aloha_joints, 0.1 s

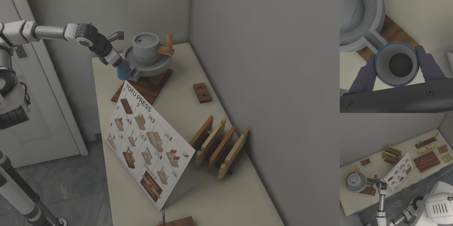R joints -76 96 77 132 101 73 -49, 699 32 265, 53 -10 -84, -19 -98 0, 59. Torso joints 686. Base. Camera 206 -776 1020, 45 48 -75, 73 -68 0
[-1.323, 1.670, 1.344, 2.307, 1.766, 1.282, -0.856, 0.54, 0.686, 0.000, 0.000, 0.000]

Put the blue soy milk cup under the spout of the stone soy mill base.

[-1.463, 1.600, 1.420, 2.395, 1.856, 1.237, -0.814, 0.50, 0.686, 0.000, 0.000, 0.000]
